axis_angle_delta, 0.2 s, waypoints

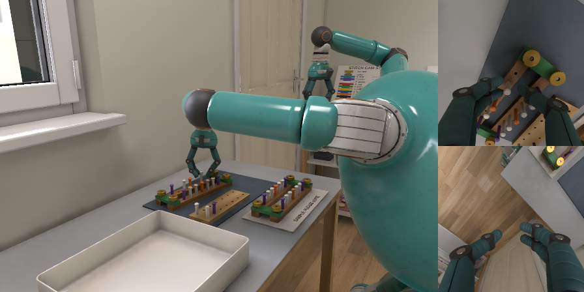R 349 -348 252, -1 0 -100, 68 74 -1, 29, tips 0 -24 145, 12 23 147, -12 23 147. L 598 40 58, 3 6 -100, -92 -39 -5, 22, tips 0 19 145, 12 -21 146, -12 -21 147. Base. Camera -55 900 445, 54 -80 -27, -83 -56 -2

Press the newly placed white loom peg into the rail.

right position: 0.0 0.0 0.1; gripper: 2.9; thumb: 0.0 0.1 0.0; index: 0.0 -0.1 -0.1; middle: 0.0 -0.1 0.0
left position: 2.0 1.3 2.2; rotation: -0.88 0.47 -0.01 2.9; thumb: 0.0 0.1 0.0; index: 0.0 0.2 0.0; middle: 0.0 0.2 0.0
base: 0.0 0.0 0.0
